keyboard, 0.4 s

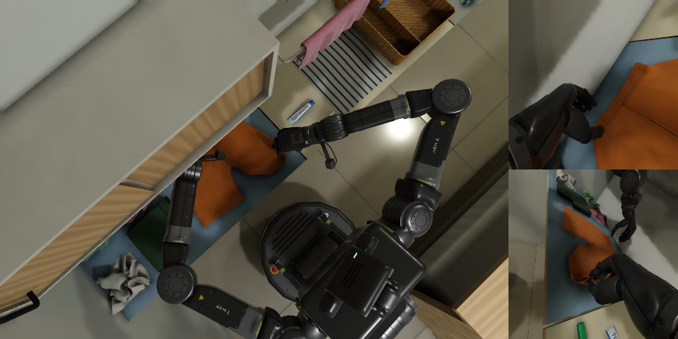R 108 1126 205, -14 99 -2, -98 -14 -14, 0, tips 17 46 120, 21 60 126, 4 57 125, -12 53 122, -28 54 109. L -217 1119 230, -9 99 7, 26 9 -96, 41, tips 15 -19 124, 22 -75 125, 4 -75 125, -12 -75 121, -27 -77 109. Base. Camera 1179, 0 99 12, 100 0 0

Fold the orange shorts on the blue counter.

L> d34 f1 w28 k2 e13 j2
